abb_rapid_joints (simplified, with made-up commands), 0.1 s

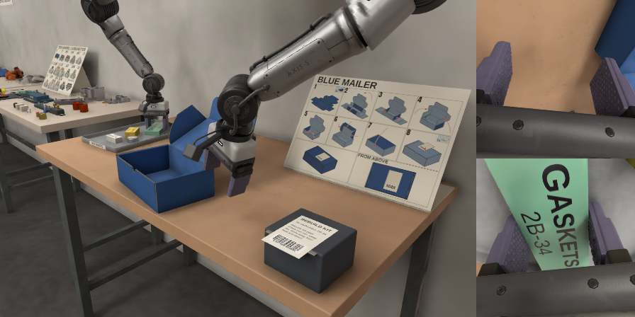R joints -14 67 -100 92 -44 -35 -87, -136 -457 20, 0 0 -100, 64 -77 0, 58. L joints 7 69 -70 120 45 -42 -133, 186 293 120, -4 -32 -95, -12 -94 32, 80. Torso joints 586. Base. Camera 658 810 409, -66 -67 -34, -71 70 0
T_ROB_R: MoveAbsJ [-14.0,66.6,-100.1,91.8,-44.0,-34.8,-87.3], v10, fine, tool0;
T_ROB_R: g_MoveTo 58.0;
T_ROB_L: MoveAbsJ [6.6,69.0,-70.2,119.7,45.4,-42.0,-132.9], v10, fine, tool0;
T_ROB_L: g_MoveTo 80.1;
Set_torso [586.3];
Set_base [0.0,0.0,0.0];

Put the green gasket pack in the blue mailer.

T_ROB_R: MoveAbsJ [-14.1,67.8,-100.3,93.8,-43.9,-35.5,-87.8], v80, fine, tool0;
T_ROB_R: g_MoveTo 57.0;
T_ROB_L: MoveAbsJ [6.6,68.9,-70.3,119.6,45.4,-42.0,-132.9], v10, fine, tool0;
Set_base [-0.1,0.0,0.0];
